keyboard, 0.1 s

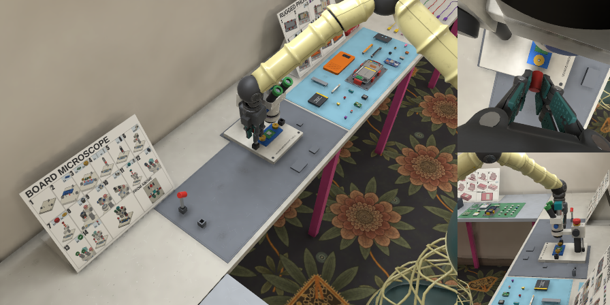R 95 1101 1132, 11 98 15, 77 1 -63, 18. Camera 1204, 0 73 68, 100 0 0

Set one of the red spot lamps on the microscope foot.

> z15
